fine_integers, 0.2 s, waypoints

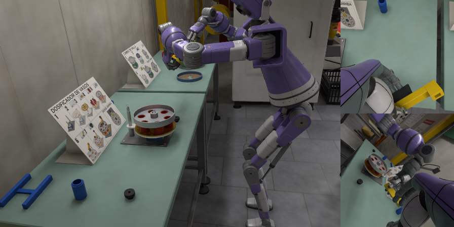R 441 -175 339, 35 12 -93, 33 91 24, 40, tips 15 19 124, 24 74 126, 6 75 125, -10 40 66. L 511 -33 268, -51 -56 -66, -59 -33 74, 35, tips 15 -21 124, 24 -70 126, 6 -71 125, -10 -42 56. Base. Camera 164 1513 713, 23 -87 -43, -97 -22 -8
44116,-17496,33856,5305,27501,2661,4044,1497,1882,12440,2393,7391,12581,607,7460,12532,-976,4050,6559,51066,-3335,26753,20414,-10628,-2657,3495,1502,-2080,12419,2435,-7040,12552,628,-7110,12529,-1025,-4216,5597,0,0,0

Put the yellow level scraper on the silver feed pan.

47184,-13083,35908,6586,26179,3352,4041,1504,1874,12440,2392,7343,12579,606,7464,12529,-978,4048,6568,51454,-2973,29111,20195,-8711,-2889,2004,1625,-3339,12171,2320,-6407,12401,606,-6658,12402,-1025,-4313,5598,3,3,1
